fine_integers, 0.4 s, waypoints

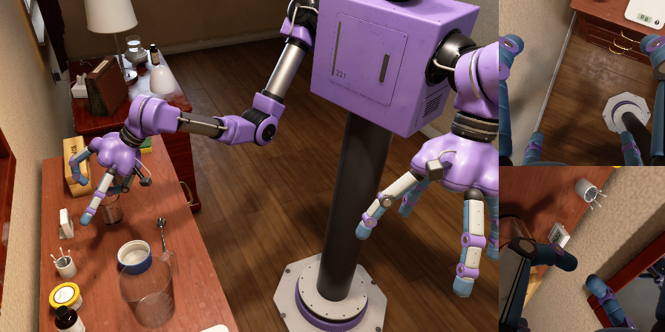R 786 -309 1013, 63 -29 -72, 61 -40 69, 24, tips 0 -22 163, 146 0 158, 0 22 163, -146 0 157. L 462 412 1205, 32 12 -94, 70 -69 16, 195, tips 0 110 179, 110 0 179, 0 -110 179, -110 0 179. Camera 948 535 1695, -50 -59 -63, -76 65 0
78611,-30898,101315,21417,12094,5786,2396,0,-2166,16286,14595,-1,15750,-1,2190,16295,-14600,-1,15746,46173,41225,120460,28196,12229,5457,19540,0,10979,17881,10987,1,17877,0,-10987,17877,-10986,0,17877

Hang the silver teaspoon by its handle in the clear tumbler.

71708,-25450,89597,24977,14252,2884,2423,0,-2163,16292,14661,-1,15668,-1,2256,16272,-14664,-1,15665,46174,41212,120461,28194,12225,5452,19540,0,10979,17881,10987,1,17877,0,-10987,17877,-10987,0,17877
